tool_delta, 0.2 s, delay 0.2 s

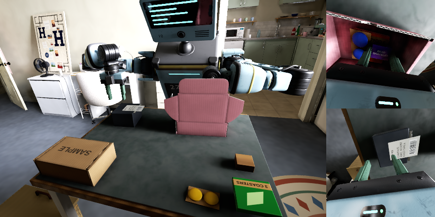R -243 278 742, 0 100 -1, 98 0 -18, 60. L 177 377 630, 0 100 0, 98 0 -20, 50. Base. Camera 419, -3 43 90, 100 6 0

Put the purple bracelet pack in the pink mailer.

R500500500 L500500501500500500512 B500500500
